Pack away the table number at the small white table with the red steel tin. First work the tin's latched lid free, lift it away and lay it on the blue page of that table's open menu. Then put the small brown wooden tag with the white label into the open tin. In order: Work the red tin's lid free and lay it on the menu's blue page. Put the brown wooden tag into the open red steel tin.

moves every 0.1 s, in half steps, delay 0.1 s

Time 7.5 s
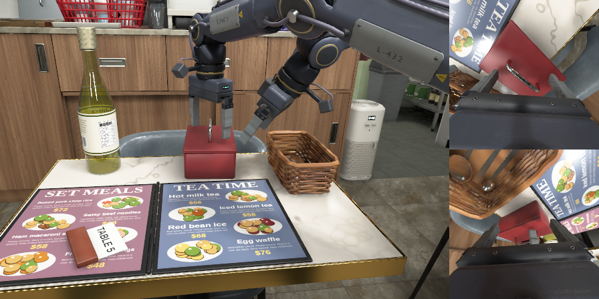C523 R517571422451584523456499410110e611478405 L495572435501600500452500588110e534499368

R479524505505494506500 L503498500502572501500
R488516504 L503502500499548502500
L503512500499520502500
L503514500
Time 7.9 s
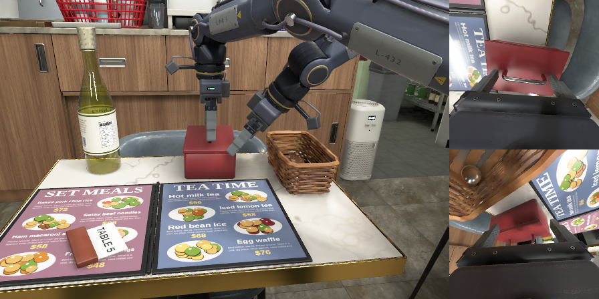C523 R513576423447581524459500409110e608482404 L495573435500600500496500600110e533500368

hold
hold
R503498500
L503496500500500500460
L503498500500500500460
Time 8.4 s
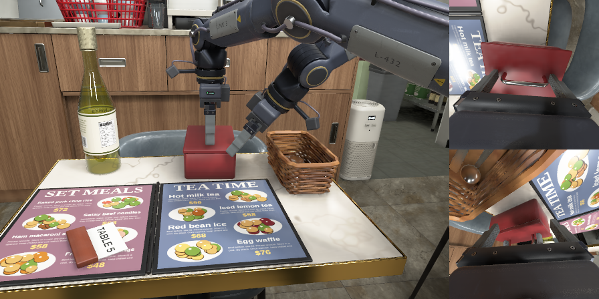C523 R513575423447581524459500409110e608482404 L495575435500600500497500600110e533500368

L506498499500500500460
hold
L503496500500500500460
L501498498500500500460
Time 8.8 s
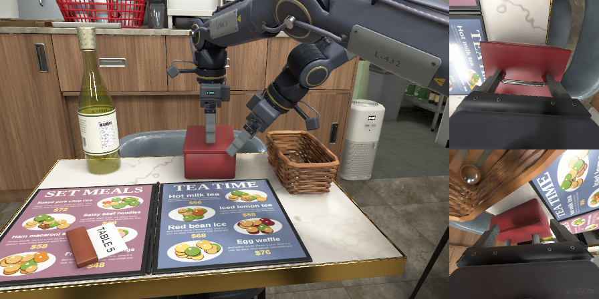C523 R513576423447581524459500409110e608482404 L495575435500600500497500600094e533500368

L501498498500500500490
L501498498500500500490
L501498498500500500490
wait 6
R503496500
R506496499
hold
hold
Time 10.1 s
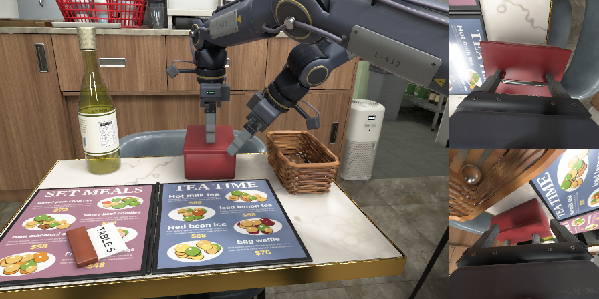C523 R513575423447581524459500409110e608482404 L495575435500600500497500600093e533500368

hold
R490514503
R480530508
R478538511
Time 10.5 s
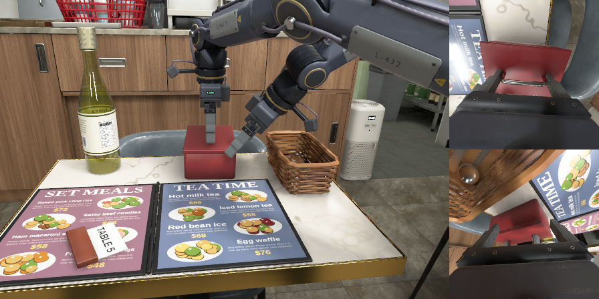C523 R511579424447581524459500409110e606486405 L495575435500600500497500600093e533500368

R479534512
R487518515 L503496492
R496504517 L502494487e492496487
R503498517
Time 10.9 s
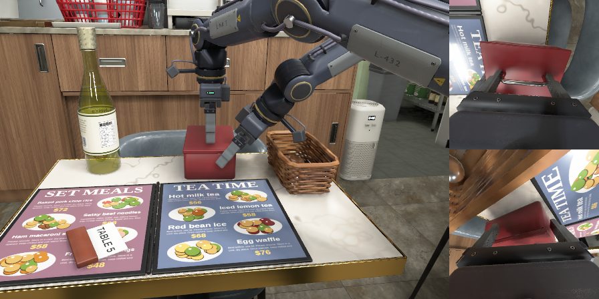C523 R507584425447581523460500408110e604492407 L495574435500600501497499600093e532499367

hold
hold
R505498518 L503494482
L504488476
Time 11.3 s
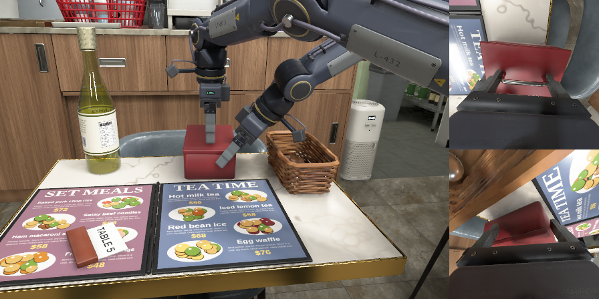C523 R507584425446581521462499408110e604492408 L495574435500600502496498600093e532498365

R505502521 L504482476
R503506520 L503484482
L503490485
hold
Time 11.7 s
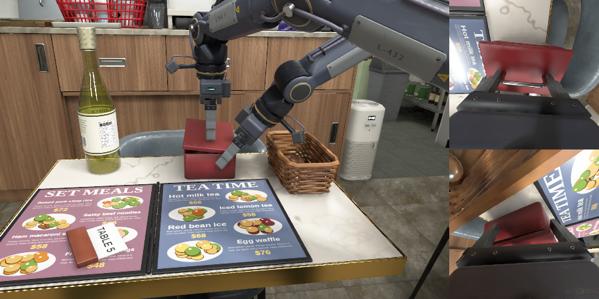C523 R507585426446581522461499408110e604493408 L495571434500600503496497600093e531496364

hold
R507494505502506501500 L503496492
R510490492 L502492497
R519474487 L500488500
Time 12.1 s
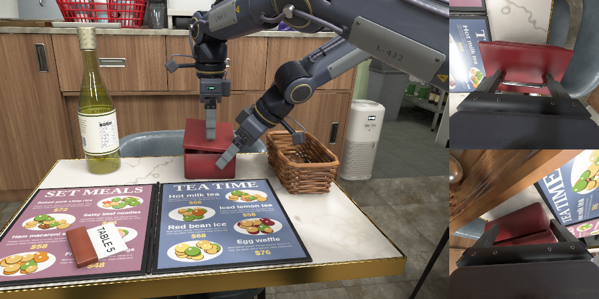C523 R507584425446581524460500408110e603491406 L495571433500600500496500600093e532497365

R530456482 L498484503
R543438481e534440497 L496480502
R553428481 L491478499
R561430489 L485480487
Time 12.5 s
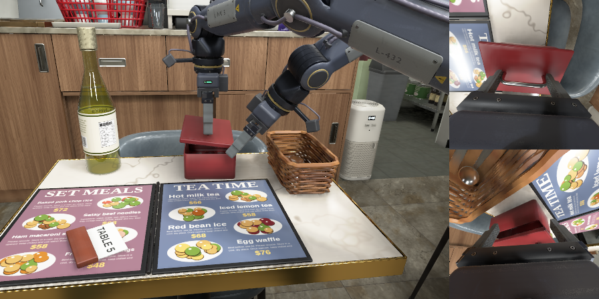C523 R515572421446581524459500409110e611478404 L493568434500600500497500600093e533498366

R572434499 L480484469
R576446507 L493490441
R571458513 L513498419500496500500
R558470514 L525500405
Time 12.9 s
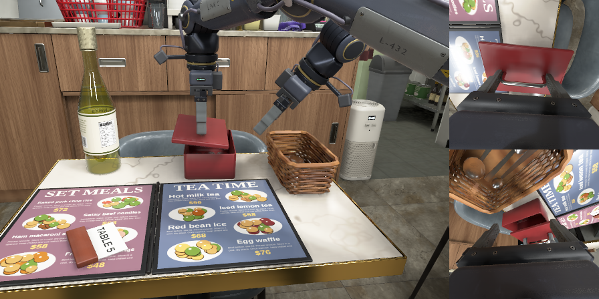C523 R530561423446581524459500409110e624464403 L492566422500600500496500600093e529489355

R541480512 L530502399500496500500
R521492505 L530502399500496500500
L529502396500496500500
L528502397498496499500
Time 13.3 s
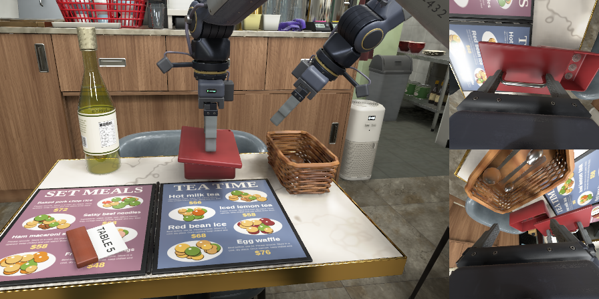C523 R536558424446581524459500409110e628461404 L497567400499600501493499600093e530475336

L530506399498496499500
R503498500 L528522407498496499500
L523542418500496500500
L514566449500496500500
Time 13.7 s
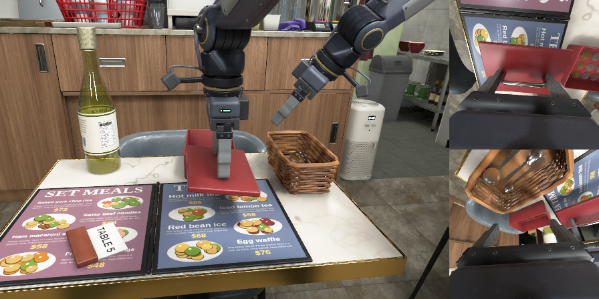C523 R536558424446581524459500409110e628461404 L502573380500600500489499599093e534468324

L508578479
L505570493
L504546498
L503526500
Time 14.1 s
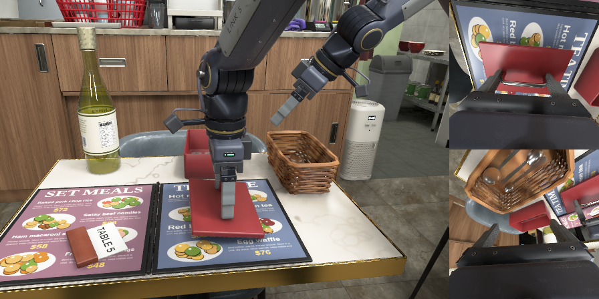C523 R535558424446581524459500409110e628461405 L503588377500600500488500599093e529474327

L503516500
L502508501
hold
hold
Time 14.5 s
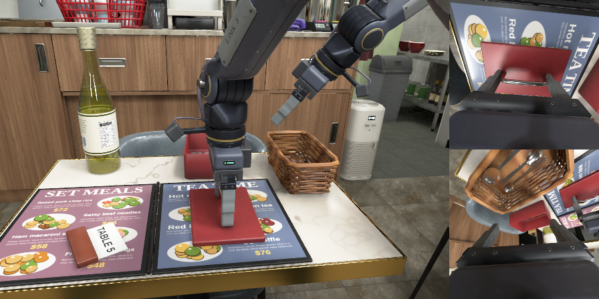C523 R536558424446581524459500409110e628461404 L503590377500600498488502599093e528475328

L503498500500500500500
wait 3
L503498500500500500517
hold
hold
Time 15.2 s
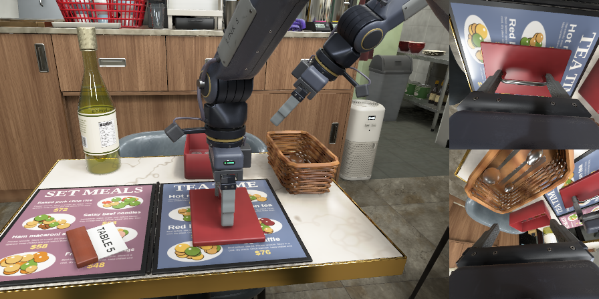C523 R536558424446581524459500409110e628461404 L503590377500600498488502599093e528475328

hold
hold
hold
hold
L502482501504500501500
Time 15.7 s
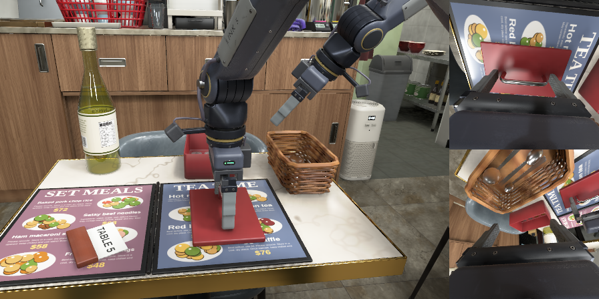C523 R536558424446581524459500409110e628461404 L503590377500600498488502599110e528475328

L500464500
L489444492502496501500
L470434484499492502500
L441452473499486502500
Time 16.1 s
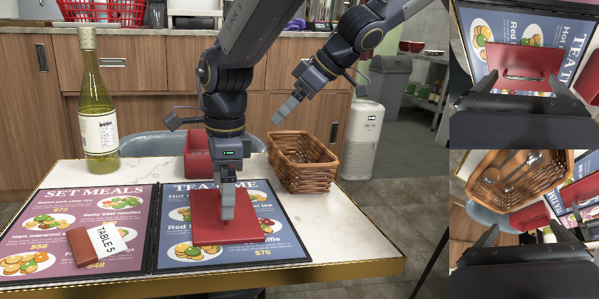C523 R536558424446581524459500409110e628461404 L501581376500600500486500599110e531470323

L416480463500482500500
L406498456500480500500
L402498455499480502500
L403498457499480504500
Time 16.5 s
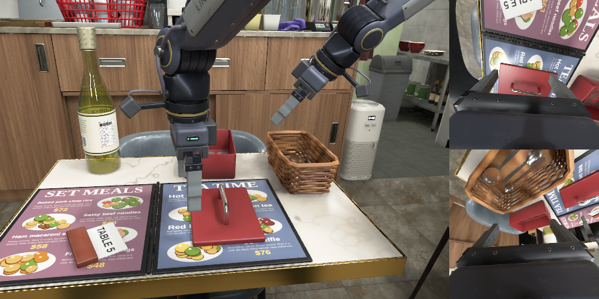C523 R535558424446581524459500409110e628461404 L483577368500600500473500596110e527475321

L402498455499480504500
L405500455499480502500
L406504456499480502500
L416522460500480503500
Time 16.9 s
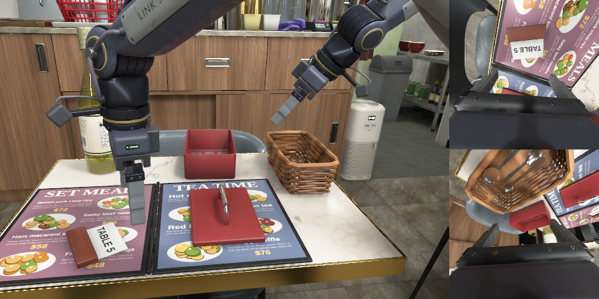C523 R536558424446581524459500409110e628461404 L461577358499600499459501591110e520485321

L428540467500480503500
R503498500 L454546478500486503500
L478542489498490503500
L495524497
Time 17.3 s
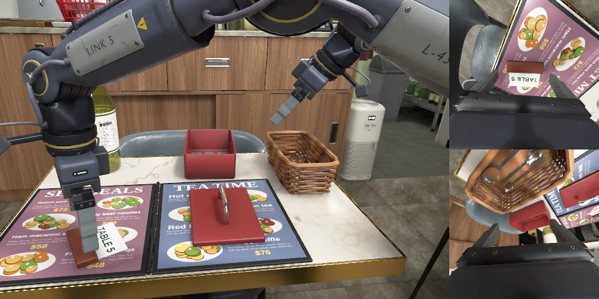C523 R535558424446581524459500409110e628461404 L448585352498600499449500586110e515496322

L502508501
L504498501502500501500
hold
hold
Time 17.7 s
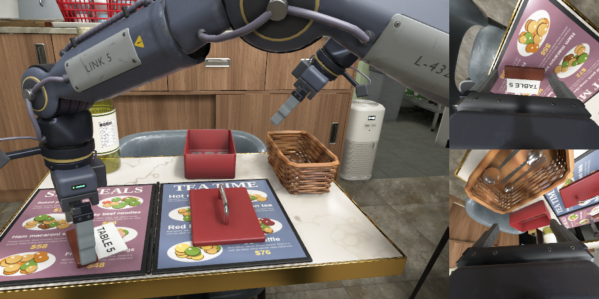C523 R536558424446581524459500409110e628461404 L447588352497600498447500585110e514499322

hold
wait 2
L504496501
hold
L503496500
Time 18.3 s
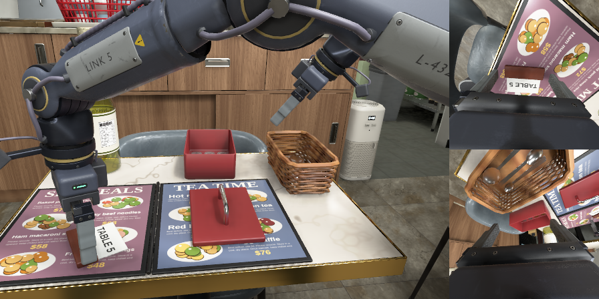C523 R536558424446581524459500409110e628461404 L447588352497600498447500585110e515498322

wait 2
L503508500
L503516500
L501520498
L501516498
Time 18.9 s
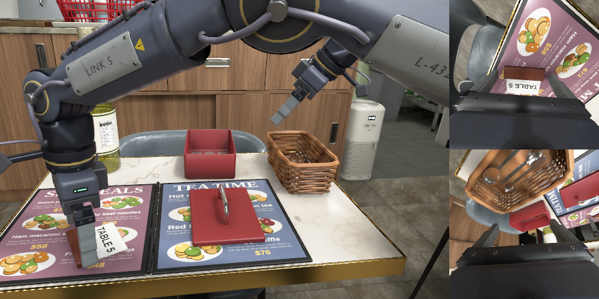C523 R536558424446581524459500409110e628461404 L447590352497600498447500585110e514499323

L503508500
hold
hold
L502498501500498500475
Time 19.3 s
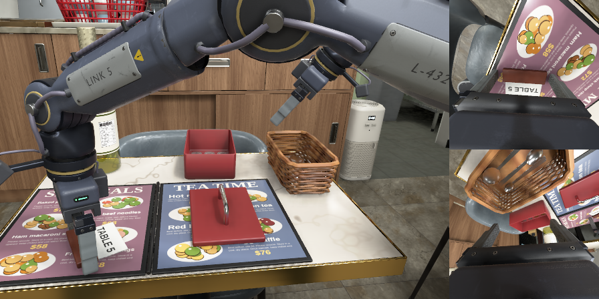C523 R536558424446581524459500409110e628461404 L447593352497600498447500585110e514501323

hold
hold
hold
hold
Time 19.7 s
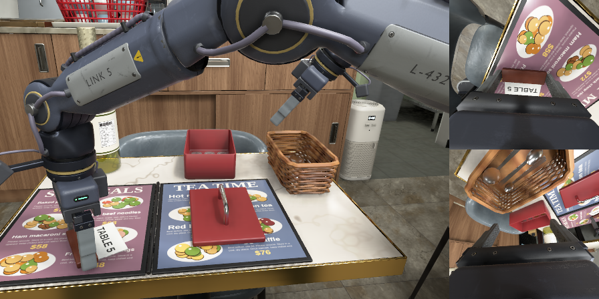C523 R536558424446581524459500409110e628461404 L447593352497600498446500584091e514501323

hold
hold
L503496500500500500494
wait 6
L503478500500502500500
L504454501500504500500
L505426503500508500500
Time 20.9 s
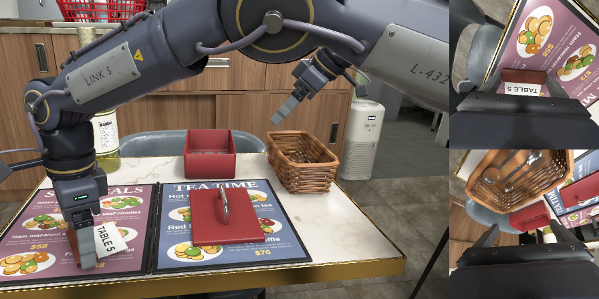C523 R535558424446581524459500409110e628461404 L447590352497600498447500585091e514499323

L508410510500512500500
L520410534500514500500
L535426559500514500500
L544456577499516502500
